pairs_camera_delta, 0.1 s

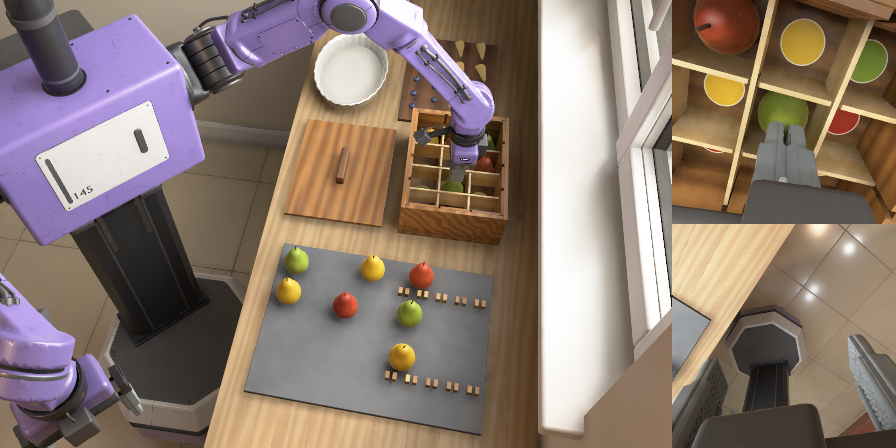R -295 247 808, 1 56 83, -80 50 -33, 94. L 255 -106 1412, 1 56 83, -6 83 -55, 3. Base. Camera 1205, -1 -56 -83

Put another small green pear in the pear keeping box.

R: position x=+0 y=+0 z=+0 | L: position x=+0 y=+0 z=+0 grip=+20 | base forward=+0 left=+0 turn_left=+0.0
